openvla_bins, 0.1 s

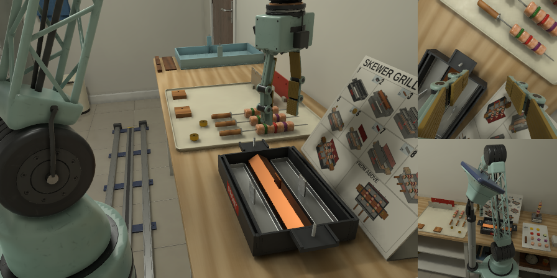R 186 -73 888, 4 90 43, 79 -29 54, 86. Base. Camera 482, -3 -89 -45

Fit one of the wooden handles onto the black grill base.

120 121 146 127 116 122 125 128 128 128
